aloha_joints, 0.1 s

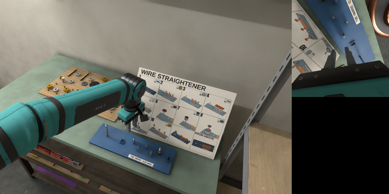R joints 35 -2 110 0 71 -84, 523 -325 82, 0 -1 -100, -76 65 0, 29. Camera -41 -347 763, 74 -4 -67, 1 -100 7
[0.611, -0.032, 1.920, -0.006, 1.247, -1.472, 0.26]

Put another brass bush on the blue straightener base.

[0.475, -0.012, 1.905, 0.003, 1.242, -1.296, 0.26]
